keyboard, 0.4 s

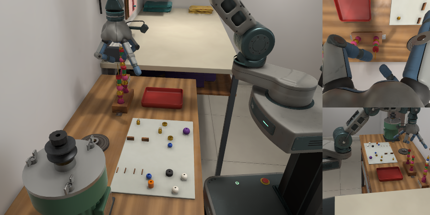R -150 359 868, -1 100 1, -77 0 -63, 29, tips 0 -24 128, 124 0 138, 0 24 127, -123 0 139. Base. Camera 555, 1 53 85, 100 -1 0

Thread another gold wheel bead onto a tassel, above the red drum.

> d62 f50 s41 k1 e1
